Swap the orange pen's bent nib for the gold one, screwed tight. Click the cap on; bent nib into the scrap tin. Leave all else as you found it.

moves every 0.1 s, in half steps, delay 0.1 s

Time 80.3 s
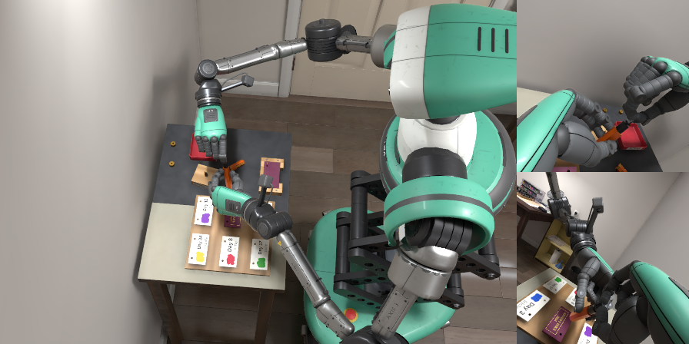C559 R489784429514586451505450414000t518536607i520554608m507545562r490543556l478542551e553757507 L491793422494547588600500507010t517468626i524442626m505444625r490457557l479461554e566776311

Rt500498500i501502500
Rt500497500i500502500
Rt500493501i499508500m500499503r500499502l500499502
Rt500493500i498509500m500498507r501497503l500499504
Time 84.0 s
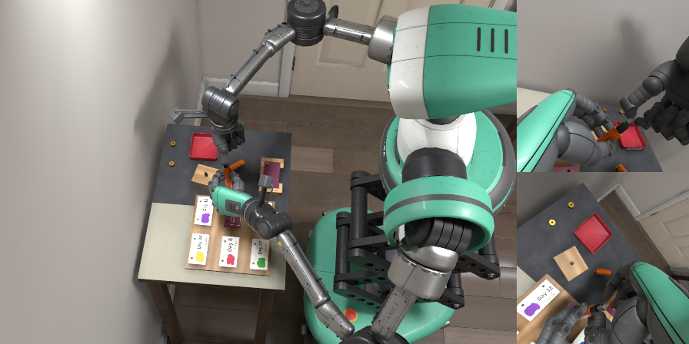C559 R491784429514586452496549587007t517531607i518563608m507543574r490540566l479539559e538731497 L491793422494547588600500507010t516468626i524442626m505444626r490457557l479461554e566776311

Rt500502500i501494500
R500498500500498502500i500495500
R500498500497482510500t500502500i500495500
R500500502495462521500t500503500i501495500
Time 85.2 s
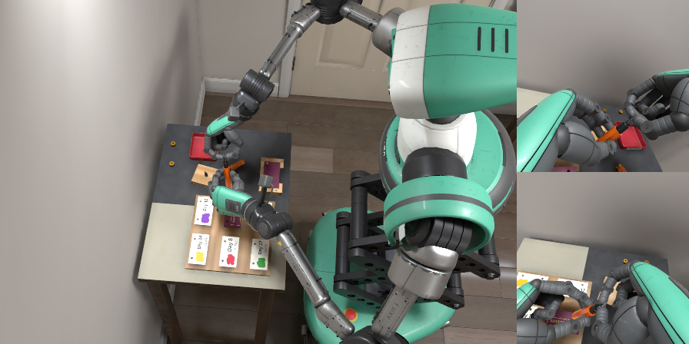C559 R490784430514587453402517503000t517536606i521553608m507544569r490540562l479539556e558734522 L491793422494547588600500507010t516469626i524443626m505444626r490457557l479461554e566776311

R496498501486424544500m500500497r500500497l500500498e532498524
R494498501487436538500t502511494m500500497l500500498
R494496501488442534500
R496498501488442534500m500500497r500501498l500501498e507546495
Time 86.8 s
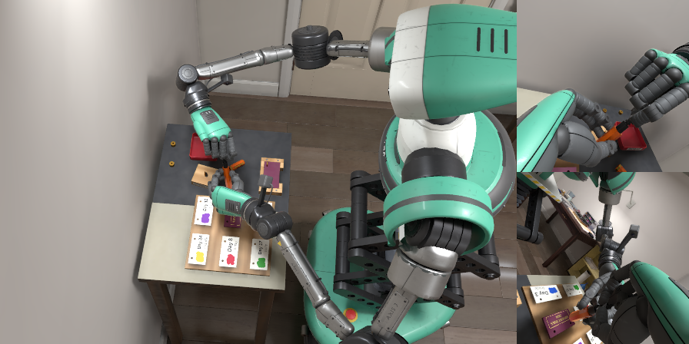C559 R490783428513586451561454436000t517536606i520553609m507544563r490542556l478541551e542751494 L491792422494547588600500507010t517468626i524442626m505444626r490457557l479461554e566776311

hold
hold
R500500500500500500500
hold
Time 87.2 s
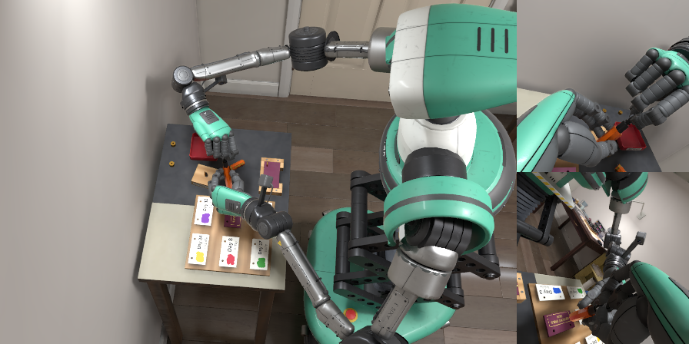C559 R490783428514586451564454438000t517536606i520553609m507544563r490542556l478541551e542751493 L491792422494547588600500507010t517468626i524442626m505444626r490457557l479461554e566776311

Rt503511494m500501500r500501499
hold
Rt502508496i500492495
Rt501502499i500498499m500499500r500499500
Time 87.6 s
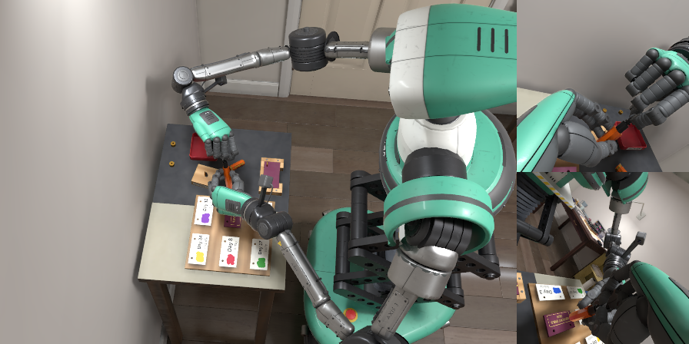C559 R490783428514586451564454438000t518535607i520553609m507545563r490543556l478541551e542751493 L491793422494547588600500507010t517468626i524442626m505444626r490457557l479461554e566776311

Rt500499500i501501500m500499500
Rt500499500i501502500
Rt499498500i500502500
Rt500497500i500503500
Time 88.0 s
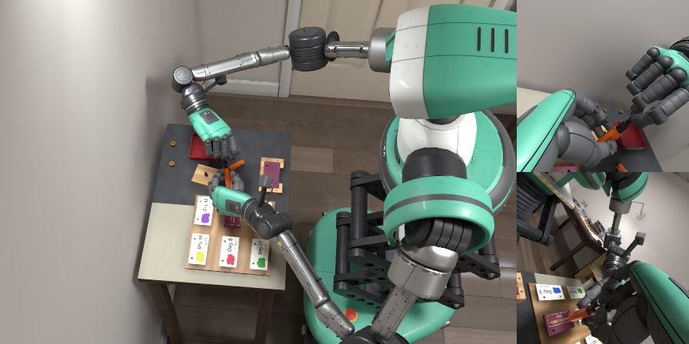C559 R490783428514586451564454438001t518534607i520555609m507544563r490542556l478541551e542751493 L491793422494547588600500507010t517468626i524442626m505444626r490457557l479461554e566776311

Rt500494500i500508500m500500502r500499502l500499501
Rt500493500i499510499m500499506r500499506l500499503
Rt500496500i498508499m500500507r500499504
Rt500500499m499500506r500499503l501499506
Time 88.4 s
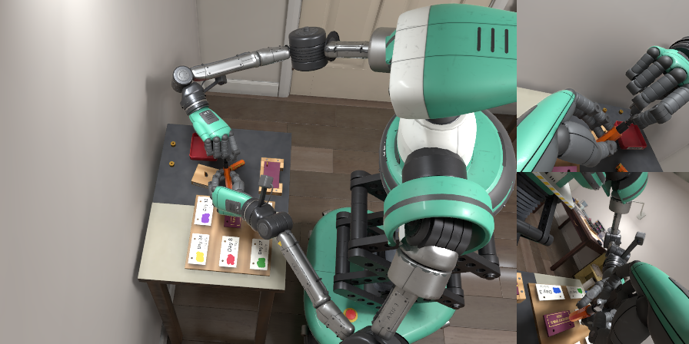C559 R490783429514586451564454438012t517527607i519565608m507544569r490541561l478540554e542751493 L491793422494547588600500507010t516468626i524442626m505444626r490457557l479461554e566776311

Rt500501500i498501500m499500506r500500502l501499504
Rt500501500r500500502l501499504
R502498500502504498500i499500500r500500502l500500502
R500498500505520489500r500500502l500500502
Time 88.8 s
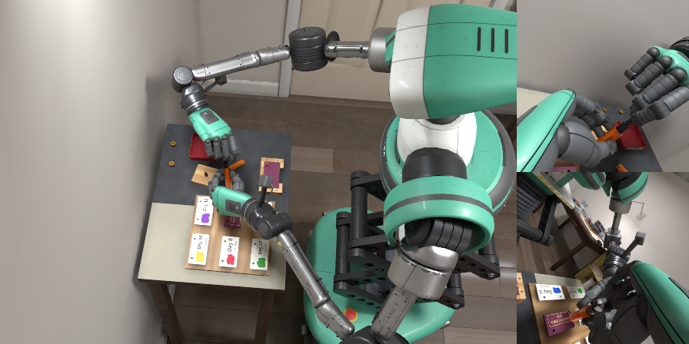C559 R490783428514586451563454437011t517528607i518566608m506543574r490540563l479539558e542751493 L491793422494547588600500507010t516468626i524442626m505444626r490457557l479461554e566776311

R498498502507542479500r500500502
R496500503511568464500r500500502
R497500505512584454500r500500502e561518580
R499502504513592448500
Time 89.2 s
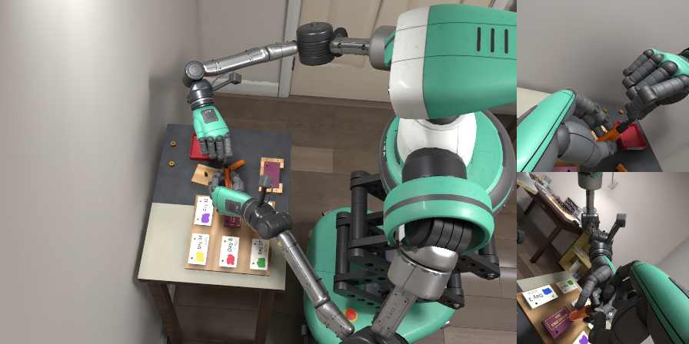C559 R489783429514587452510451413011t517528607i517566608m506543574r490540566l479539560e550755505 L491793422494547588600500507010t516468626i524442626m505444626r490457557l479461554e566776311

R501502504513596448500
R501500504513596448500
R501500504511592450500e545446566
R501498504510582456500
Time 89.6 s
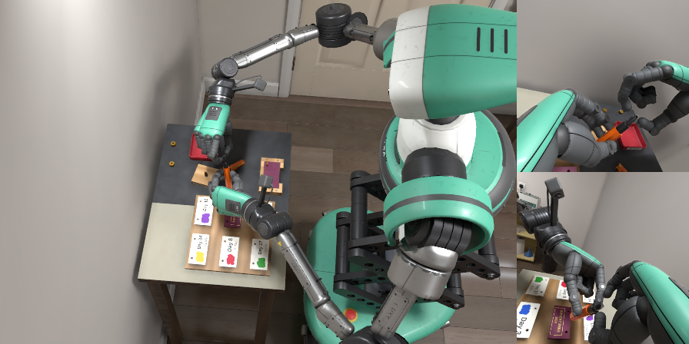C559 R489783430514587452438470427011t517528607i517566608m506543574r490540566l479539560e562750520 L491793422494547588600500507010t516468626i524442626m505444626r490457557l479461554e566776311

R503498504509570462500
R504500501509564464500
R504500499509562464500
R504500499509562464500e494496497
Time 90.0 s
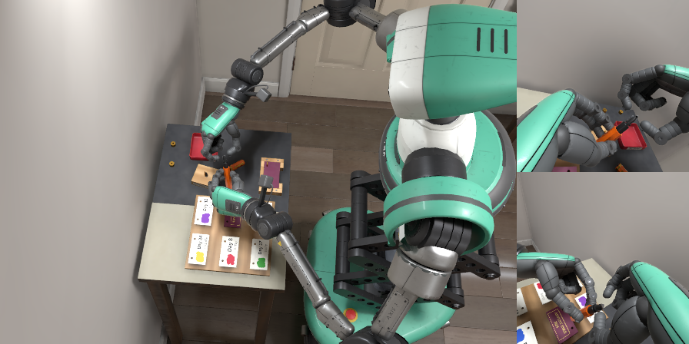C559 R490784430514587452407494463011t517528607i517566608m506543574r490540566l479539560e564739525 L491793422494547588600500507010t516468626i524442626m505444626r490457557l479461554e566776311

R502502500511568462500
R500502502512580456500
R500500500515590449500
R502500500517594447500
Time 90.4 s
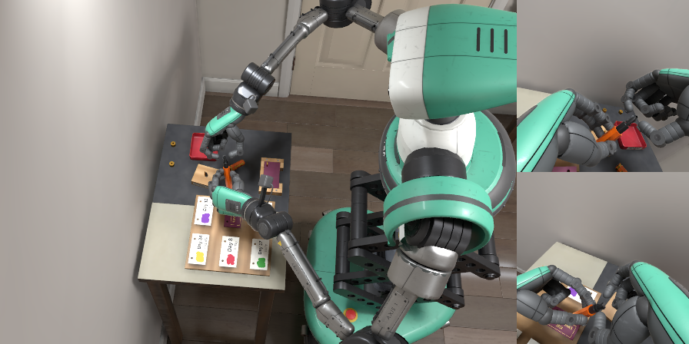C559 R490784430513587452406526521011t517528607i517566608m506543574r490540566l479539560e558740520 L491793422494547588600500507010t516468626i524442626m505444626r490457557l479461554e565776311

R502498500515590449500
R502498500513574460500
R504500499510550470500
R502500500506526483500
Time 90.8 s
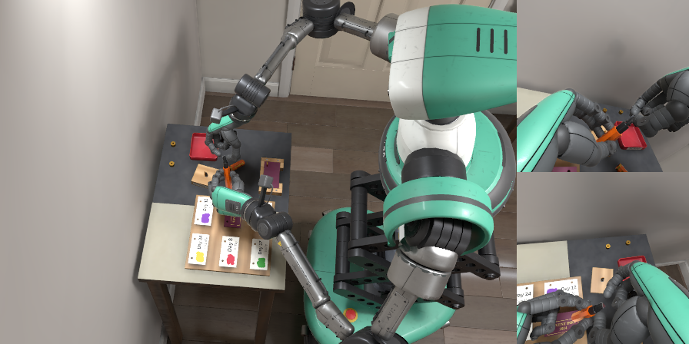C559 R490784430512587452432543560011t517528607i517566608m506543574r490540566l479539560e548740510 L491793422494547588600500507010t516468626i524442626m505444626r490457557l479461554e565776311

hold
hold
hold
R502500498504502499500t500504500i500496500
R501500496506506499500t500505500i501495500
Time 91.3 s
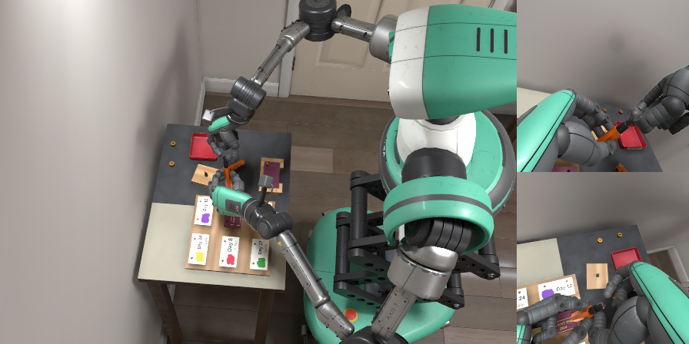C559 R490784430513587452436544563011t517528607i517566608m506543574r490540566l479539560e547739509 L491793422494547588600500507010t516468626i524442626m505444626r490457557l479461554e566776311

R502500498506506499500i501495500
R500500500i501494500
Rt500501500i500494500
R500500500500496500500t500501500i500494500
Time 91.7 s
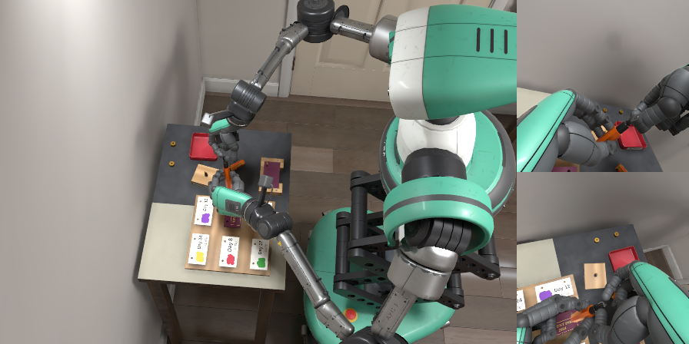C559 R490784430512588455438542567002t518534607i518558608m506543574r490540566l479539560e546739507 L491793422494547588600500507010t516468626i524442626m505444626r490457557l479461554e566776311

R500500500497480508500t500502500i501494500
R500500500493458521500t500503500i501494499
R498500500489432536500t500503500i500498499e545502552
R498498500486414546500t500501498i500497497
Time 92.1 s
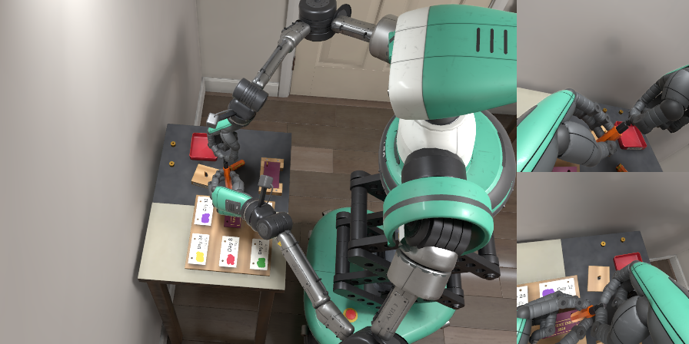C559 R490784430513588455422537551000t518535607i519554609m506543574r490540566l479539560e551740513 L491793422494547588600500507010t516469626i524443626m505444626r490457557l479461554e566776311

R500498500485406551500t500505496i501493496m500500498r500500497l500500498
R500498500485404551500t501509494i502490493m500500497l501500497
R498496502486414546500t501510495i502490494m500500497r500500497e543494535
R496494503487426540500t502511495i502489494m500500497r500500497l501501497
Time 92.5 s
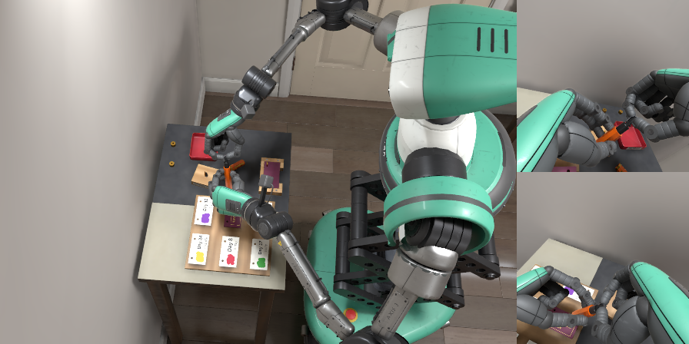C559 R490784430513588455401507486000t517536606i521553608m506544571r490540563l479539557e562741523 L491792422494547588600500506010t516469626i524443626m505444626r490457557l479461554e566776311

R496492503489434536500m500500497r500500497
R494494503490442532500m500500497r500500497l500500498
R495492505491454525500m500500497r500500497l500500498
R496494503494474515500
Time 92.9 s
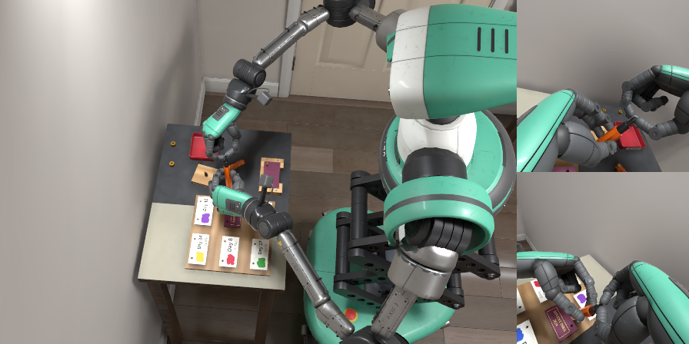C559 R489784430513589455419483444000t518536606i519553609m506544568r490540560l479540555e564743524 L491792423494547588600500506010t517469626i524443626m505444625r490457557l479461554e566776311

Rm500500497r500501497l500501498
R500494502
hold
R498494502498496500500m500501498r499501499l500501498
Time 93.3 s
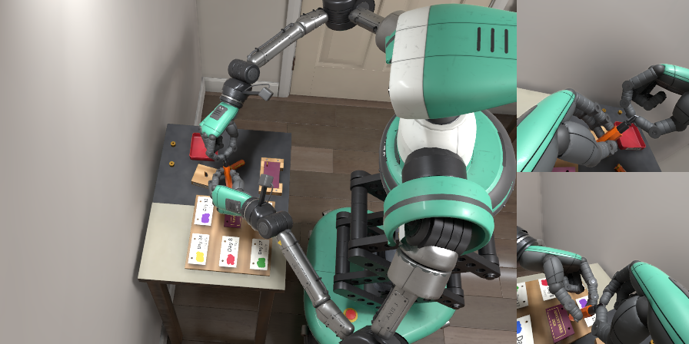C559 R489783430512588454424478438000t518536607i519553609m506544565r491541557l479541552e564744524 L491792423494547588600500506010t517469626i524443626m505444625r490457557l479461554e565776311

R498496500497478510500
R498496500495458521500
R498496498492434533500r500502499
R500494498490418542500
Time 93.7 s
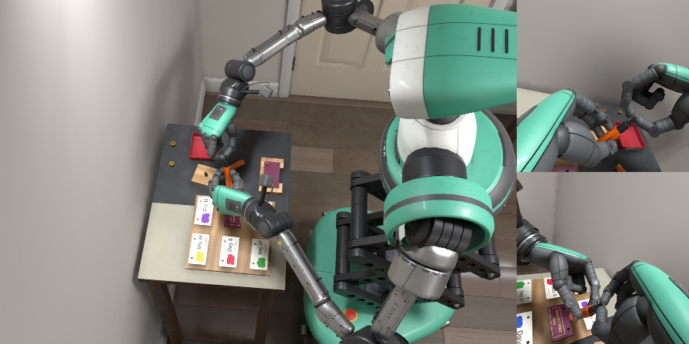C559 R489783429512589455448467421000t518536607i519553609m506545563r490542556l478542551e562749520 L491792423494547588600500507010t517469626i524442626m505445625r490457557l479461554e565776311

R501494496486408546500
R501494496486404548500
R502492498486402548500
R502490498488404548500
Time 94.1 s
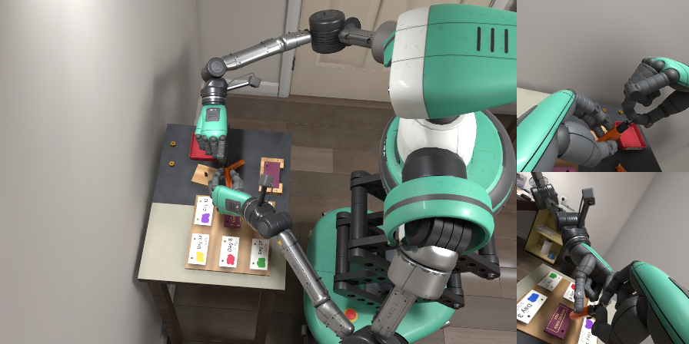C559 R490783429512588455511453412000t518536607i519553609m506545563r490543556l478542551e551754505 L491792423494547588600500507010t517469626i524442626m505444625r490457557l479461554e565776311

R502490500489420540500e442470431
R502490502494442527500e457466451
R503490504498468514500
R501492504
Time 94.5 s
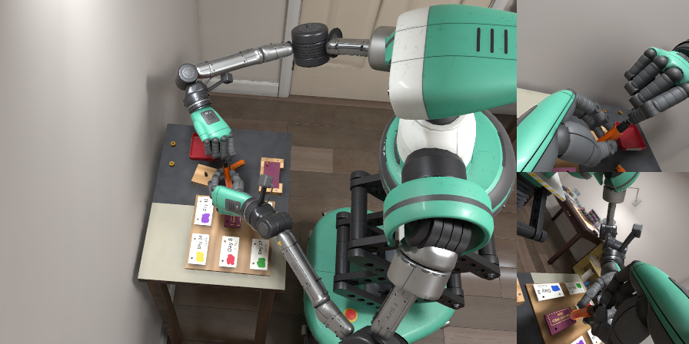C559 R490782428512588454562457435000t518536607i519553609m506545563r490543556l478542551e542750495 L491792422494547588600500507010t517468626i525442626m505444626r490457557l479461554e565776311

hold
hold
R500500500500500500500
hold
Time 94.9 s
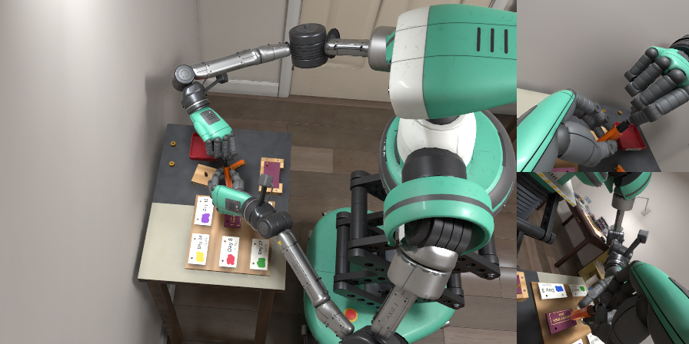C559 R490782428512588454564458436000t518536607i519553609m506545563r490543556l478542551e542750494 L491792422494547588600500507010t517468626i525442626m505444626r490457557l479461554e565776311

hold
hold
R500500500500500500500
hold
hold
